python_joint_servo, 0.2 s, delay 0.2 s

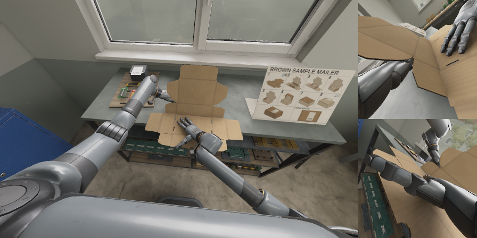R joints 4 29 -48 111 -1 -41 28, 486 -14 819, 23 15 -96, 79 55 27, 96, tips 125 10 37, 34 145 94, 6 156 97, -22 148 92. L joints 46 16 -13 52 74 -71 -70, 686 90 865, 8 -25 -96, -24 93 -26, 28, tips 57 -104 74, 33 -143 97, 6 -153 101, -22 -144 97. Torso joints 696. Base. Head 5 52. Camera 123 6 1444, 61 5 -79, 9 -100 0
right.servo_j([0.063, 0.508, -0.845, 1.937, -0.014, -0.723, 0.492])
right.gripper.move(0.096)
right.move_thumb(0.125, 0.010, 0.037)
right.move_index(0.034, 0.145, 0.094)
right.move_middle(0.006, 0.156, 0.097)
right.move_ring(-0.022, 0.148, 0.092)
left.servo_j([0.811, 0.287, -0.230, 0.905, 1.287, -1.237, -1.214])
left.gripper.move(0.028)
left.move_thumb(0.057, -0.104, 0.074)
left.move_index(0.033, -0.143, 0.097)
left.move_middle(0.006, -0.153, 0.101)
left.move_ring(-0.022, -0.144, 0.097)
torso.move(0.696)
base.move(0.000, 0.000, 0.000)
head.move(0.088, 0.907)

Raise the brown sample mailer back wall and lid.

right.servo_j([0.099, 0.505, -0.862, 1.914, 0.034, -0.788, 0.485])
right.move_thumb(0.125, 0.011, 0.037)
right.move_index(0.034, 0.147, 0.089)
right.move_middle(0.006, 0.160, 0.092)
right.move_ring(-0.021, 0.143, 0.099)
left.servo_j([0.781, 0.308, -0.296, 1.005, 1.319, -1.469, -1.323])
left.gripper.move(0.027)
left.move_ring(-0.022, -0.143, 0.098)
